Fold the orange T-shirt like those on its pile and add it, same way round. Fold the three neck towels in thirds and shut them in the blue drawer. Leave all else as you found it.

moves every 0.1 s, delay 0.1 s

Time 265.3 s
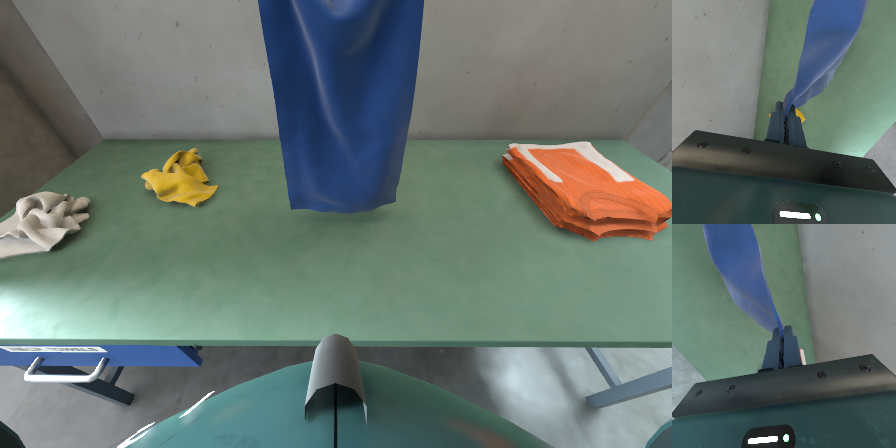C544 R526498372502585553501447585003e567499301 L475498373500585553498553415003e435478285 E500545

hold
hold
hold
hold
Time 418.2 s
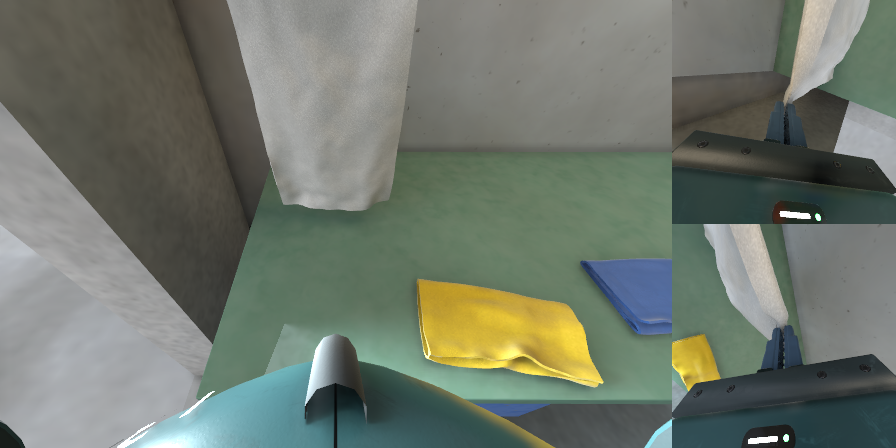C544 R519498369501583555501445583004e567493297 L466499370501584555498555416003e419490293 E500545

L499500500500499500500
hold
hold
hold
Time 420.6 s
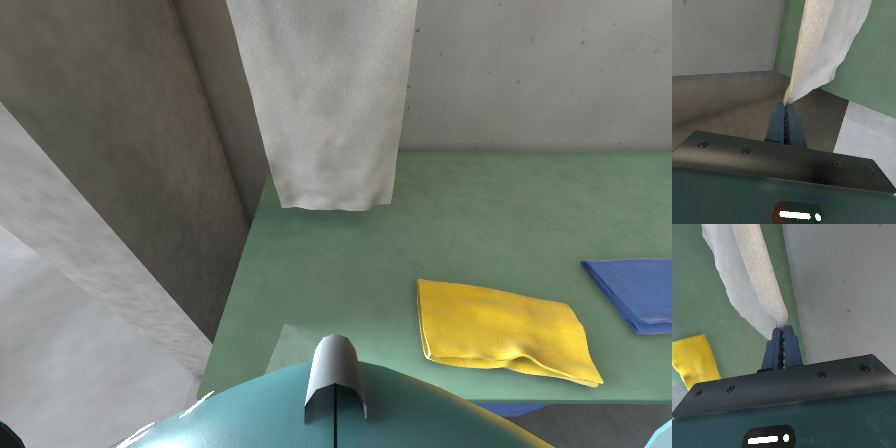C544 R519498369501583555501445583004e567493297 L466499370501584555499555416003e419490293 E500545

R501505504 L499501503
R501510504500500500500e505502501 L499505503
R501513502e508504501 L498508502
R501517500499500500500e510507503 L499512500
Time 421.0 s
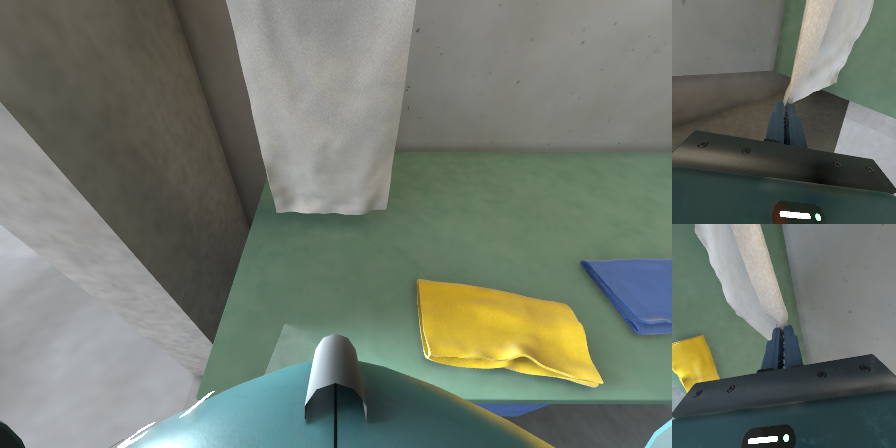C544 R519501370501584555501445584004e567494298 L465500371501584555499555416003e419490294 E500545

R501520498498500500500e511509504 L499516498499499500500
R501524493498500500500e514509503 L499522494498499500500
R501525489497500500500 L499526489497500500500e486506497
R501525486496500500500 L500525485496500500500
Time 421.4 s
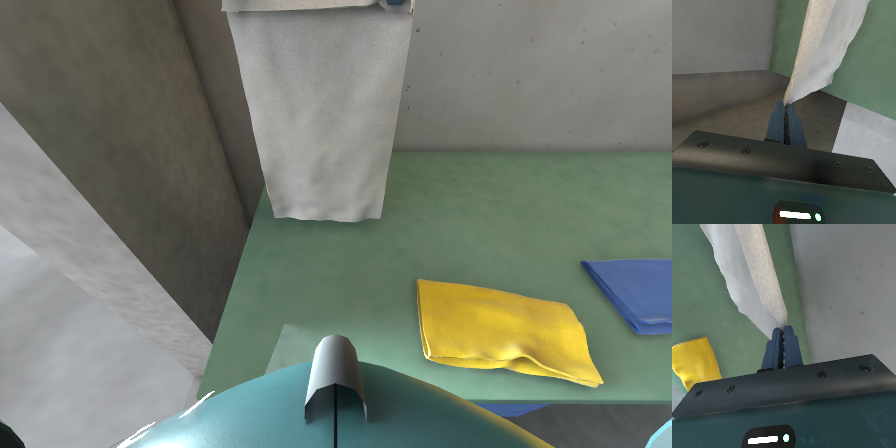C544 R519511368501585553501447585004e572497299 L465508369501585553499553415003e415492294 E500545

R500525484495500500500 L500524483495500500500
R501524482494500499500 L500524482495500500500
R501523480494500499500 L500524480495499500500
R500521479495499500500 L499522478495499500500
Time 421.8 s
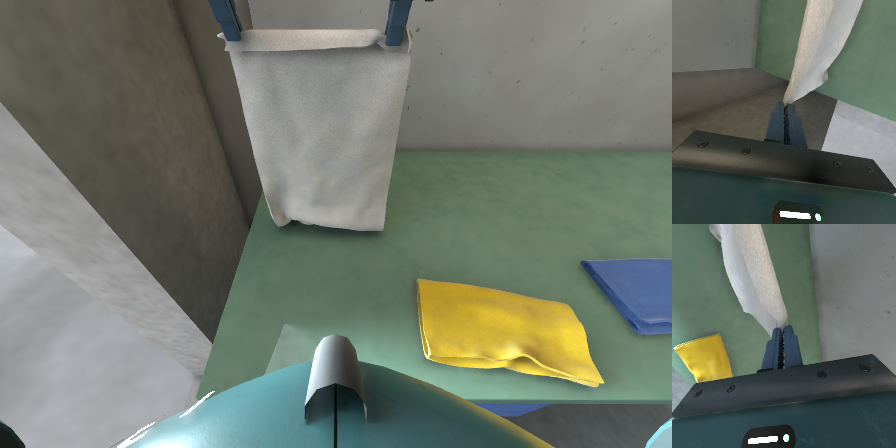C544 R519522360501589546502454589004e579502300 L465520361500588547499547412003e408496293 E500545

R500521478495499500500 L499521478495500500500
R500521478496500500500 L500520478495500500500e489503495
R500521478496500499500 L500521478495500500500
R500520478495500499500 L500520477496500500500
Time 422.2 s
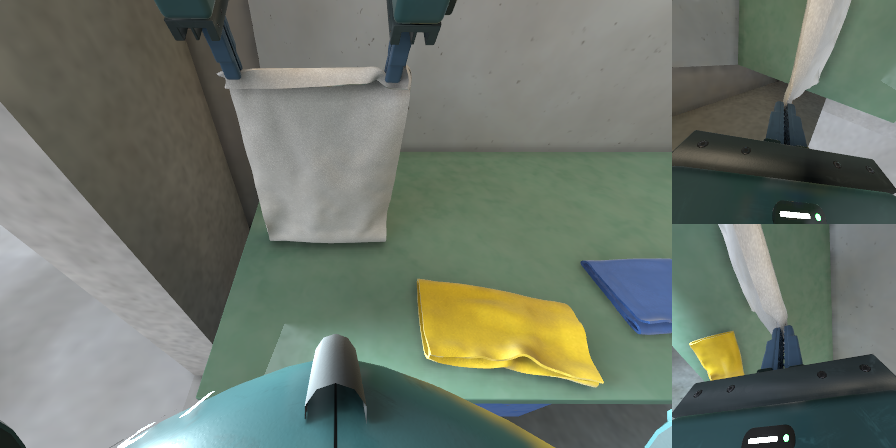C544 R519531350500591541501459591004e585506300 L465529351500591541499541409003e403498291 E500545

R500520478495500500500e509504498 L500520478496500500500
R500521478496500500500 L500520478496500500500
R501520478496500500500 L500521478496500500500
R500520479495500500500 L500520478495500500500
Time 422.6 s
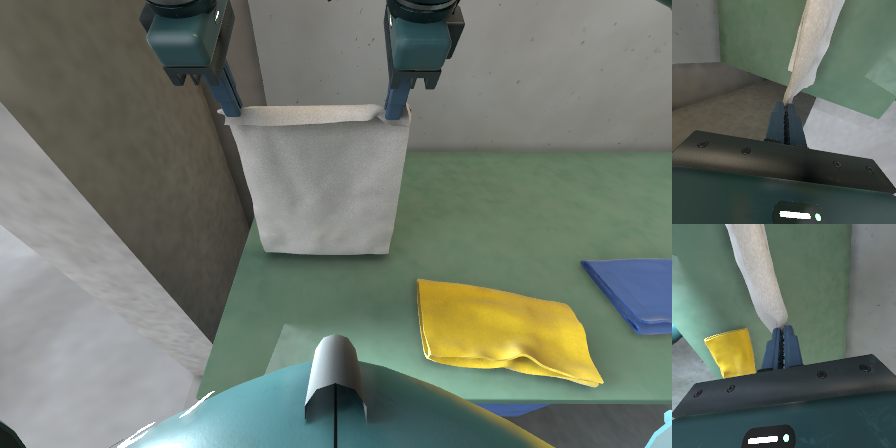C544 R519540341500593536502464593004e588508299 L465538342500593537499537407003e398501290 E500545

R500520479495500500500 L500520478495500500500
R500521478495500500500 L500521478495500500500e493503496
R499520478495500499500 L500520478495500500500
R500520478495500499500 L499520478495500500500
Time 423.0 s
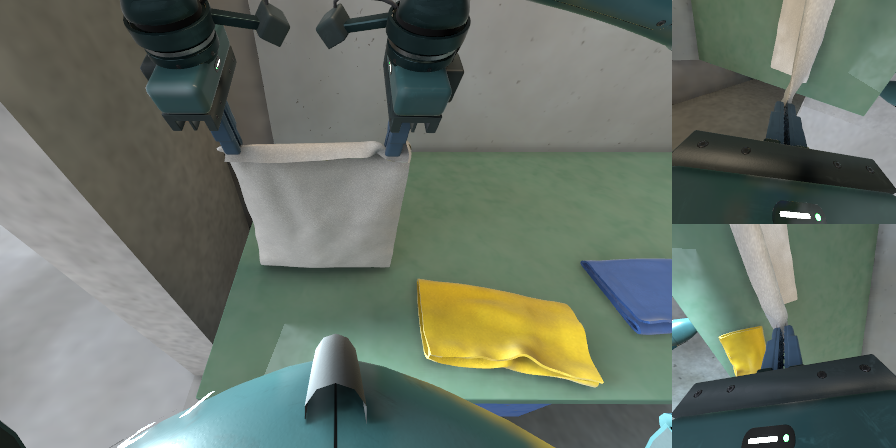C544 R519549331500595530502470595004e591512299 L465547332500595530499530405003e395503288 E500545

R500521478495500500500 L499520478495500500500
R500520478495500500500 L500520478495500500500
R500519478495499500500 L501520478495499500500
R500520478495499500500e504506500 L500520477495500500500
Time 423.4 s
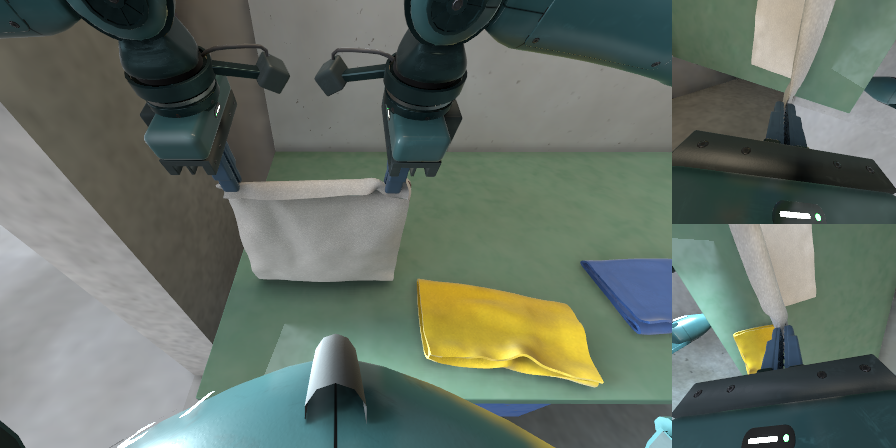C544 R519558322500597523501477597004e593515300 L465556323500597524499524403003e393506288 E500545

R500520478496500500500e503505500 L500519478496500500500
R499520478496500500500e502506501 L500520478496500500500
R500520478496500500500 L500520478495500500500
R500520478495500500500 L500519477495500500500
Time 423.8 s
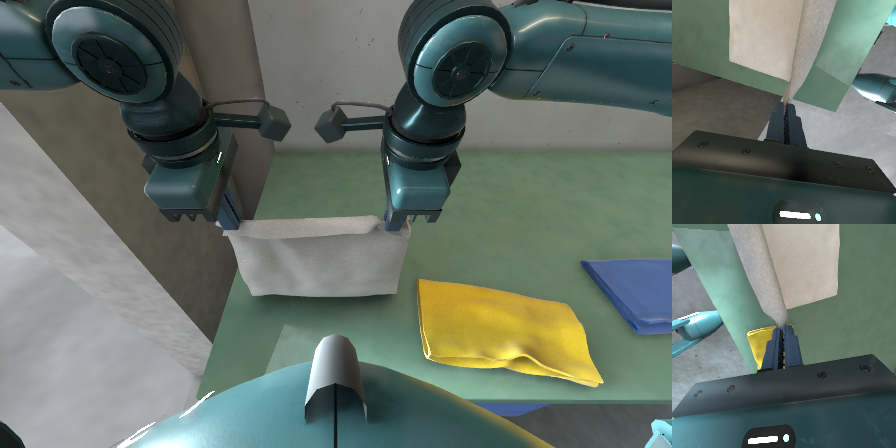C544 R519567312500598518501482598004e594518300 L464565313500598518499518402003e391509288 E500545

R500519478495500500500 L500519477496500500500
R499519478496500500500 L500519478496500500500e498503500
R499519478496500500500 L500519479496500500500
R500517480 L500516481496500500500
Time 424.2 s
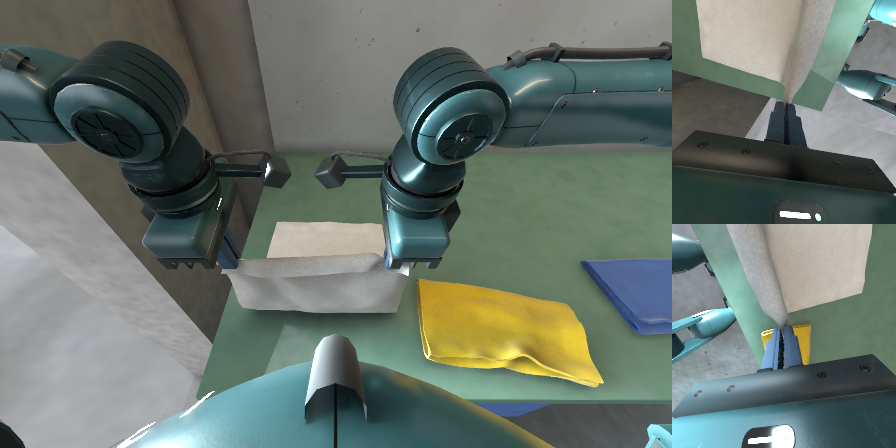C544 R518575302500599512502488599004e594522301 L464573303500599513499513401003e390511288 E500545

R500514484497500500500 L500514484497500500500
R500510489 L500510487498500500500
R500507492498500500500 L500507491498500500500
R500503495 L500504496
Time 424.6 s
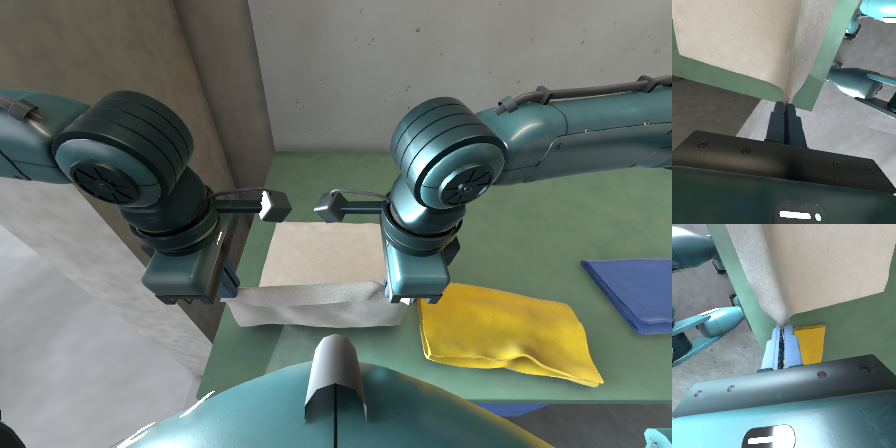C544 R518580297500600510502490600004e593524302 L464577298500599510499510401003e390512289 E500545

R500501498
hold
R500500500499500500500
hold
hold
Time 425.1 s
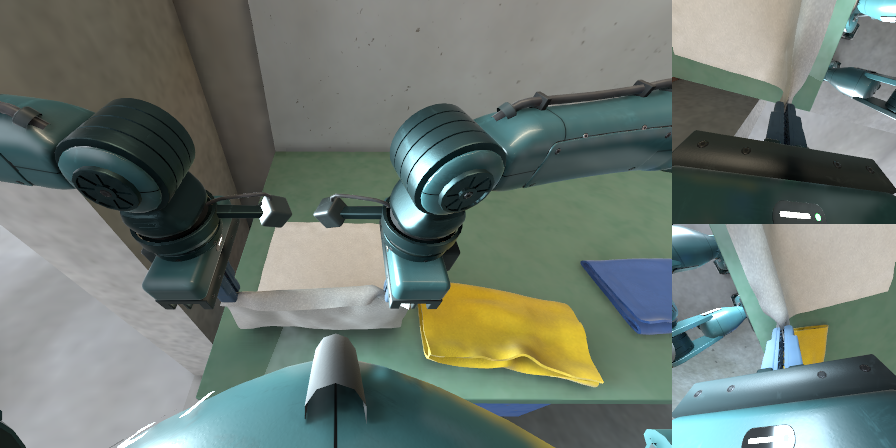C544 R518580296500600509502491600004e593524302 L464578297500600509499509400003e390513289 E500545

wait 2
R500504500498500500500 L500503500498500500500
R501508500497500500500 L500507500497500500500
R501512500496500500500 L500511500496500500500
R500515500494500500500 L500514500495501500500
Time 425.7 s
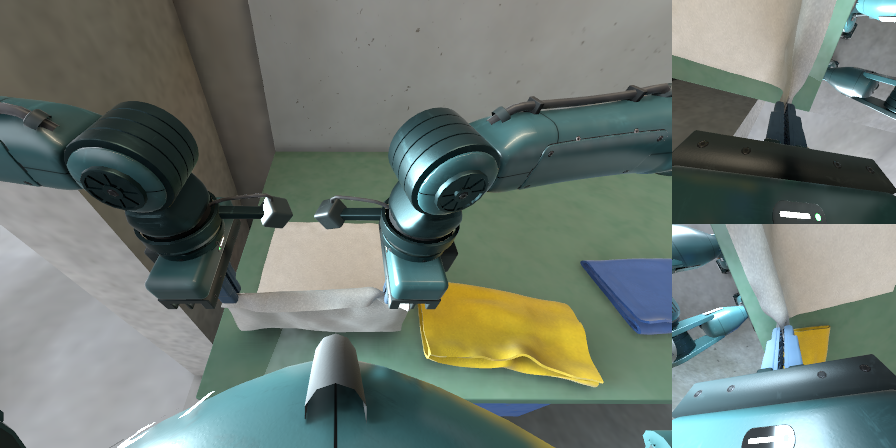C544 R518582296500600507502493600004e593526302 L464580298500600507499507400003e390514290 E500545

R500519500493500500500 L500518501493501500500
R501523499492500499500 L500521502491500499500
R501523500491500499500 L500522503491500499500e502512506
R501522501490500500500 L500523504491500500500
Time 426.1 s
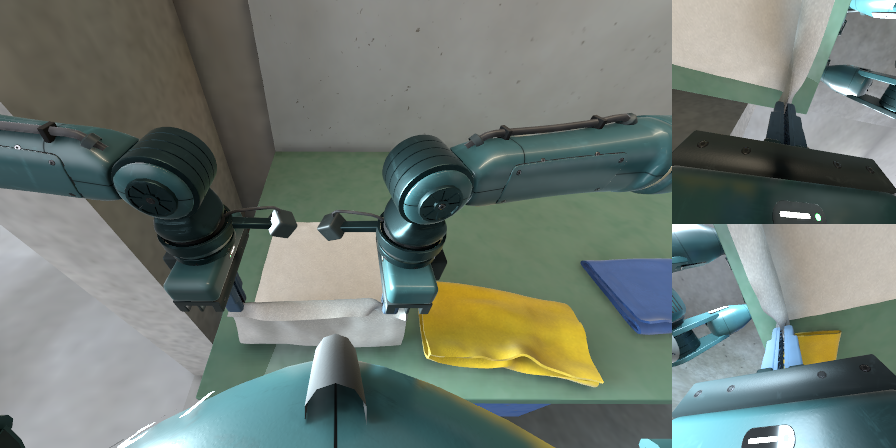C544 R519591296500600495502505600004e594534303 L464588298500600495499495400003e391520293 E500545

R501521504491500501500e500513500 L500522506491500500500
R501520507491500500500 L500520509491500500500
R501519511492500500500 L500519511492500500500
R501517512492500500500 L500518513492500500500
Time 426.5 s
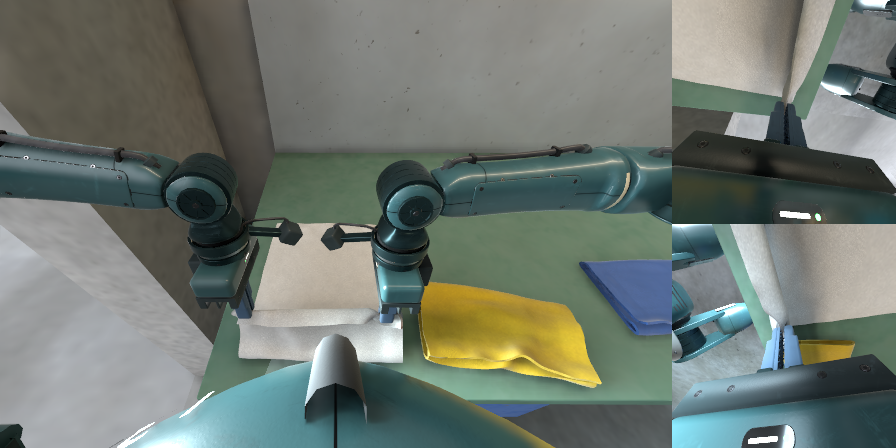C544 R519600298500598483502517598004e594539303 L464598301500599483498483401003e393525296 E500545

R501515513492500500500 L500517514492500500500
R500515514492500500500 L500516514492500500500
R501515515492500500500 L500516515492500500500
R501514515492500500500 L501515516493500500500
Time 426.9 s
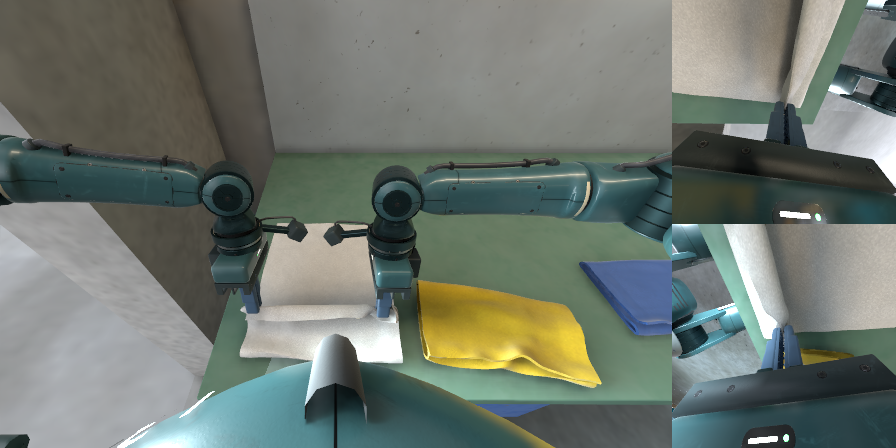C544 R519608304500595469502531595004e591546304 L465606308500595470498470405003e398532301 E500545

R501513515493500500500 L501514516493500501500
R501512516493500500500 L500513517493500501500
R500511515493500500500 L500512516494500500500
R500509513494500500500 L500510514494500500500
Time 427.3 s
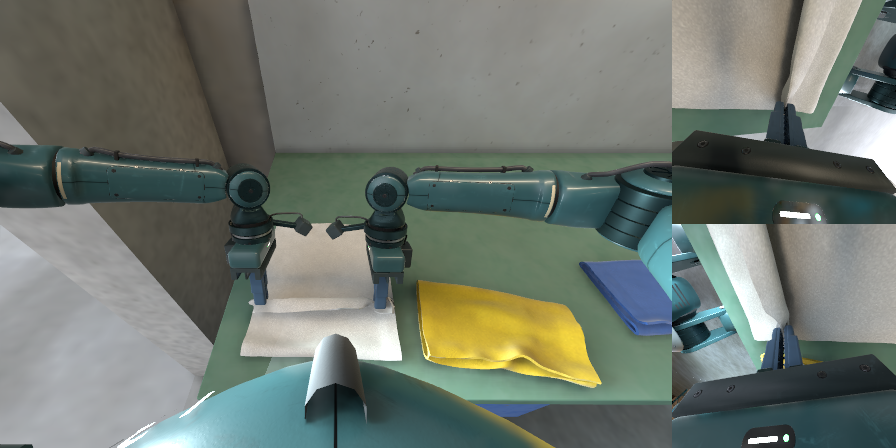C544 R519614311500591459502541591004e587550305 L465612315499591460499460409003e403538304 E500545

R500507511496500500500 L500507512495500500500
R501505509497500500500 L500505510497500500500
R501504507498500500500 L500504507498500500500
R500503505498500500500 L500503505498500500500
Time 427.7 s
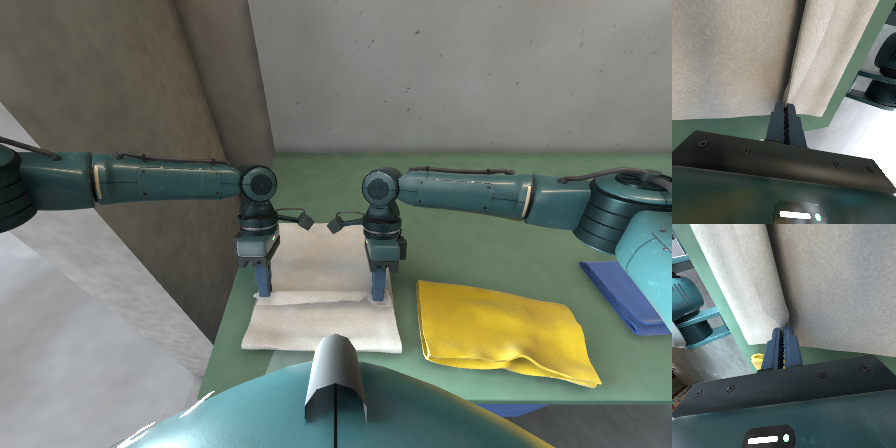C544 R519617316499589453502547588004e584552306 L465615320500589454499454411003e407541306 E500545

L500502503
hold
hold
hold
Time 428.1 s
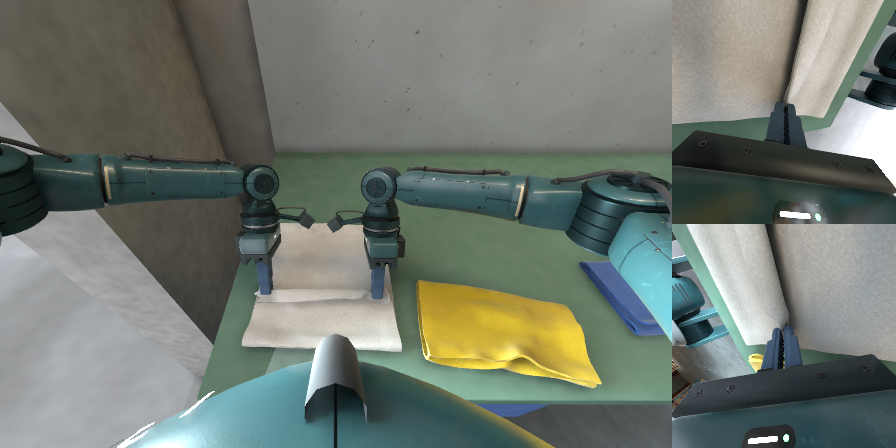C544 R519617317499588452501548588004e584553306 L465616321500588453498453412003e408541307 E500545

R501500501502500500512 L500500500502500500513
R501500501504500500500 L500500501504500500500
R500500501506500500500 L499501501506500501500
R500501501508500500500 L499501501508501501500
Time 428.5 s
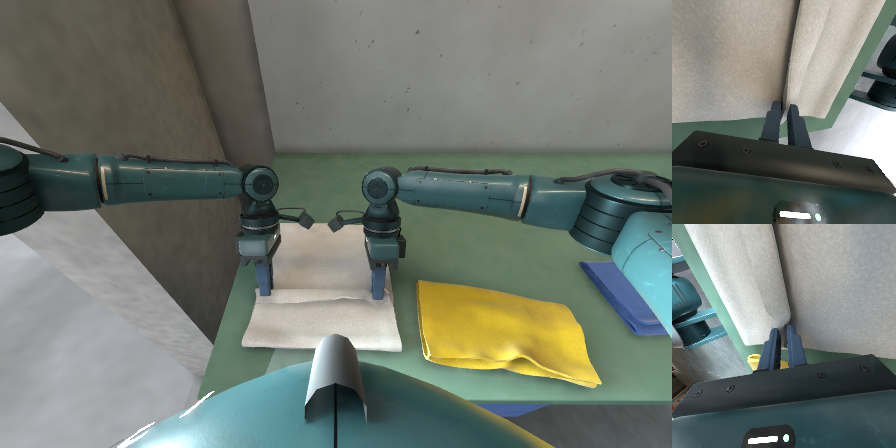C544 R520617317500589455501545589015e585552306 L465616321500590456498456410016e407541306 E500545

R500501502509500500500 L500501502509500500500
R500500502509500500504 L500501502509500500504
R500500503509500500500 L500501503508500500500
R500501504509500500500 L500500504508500500500
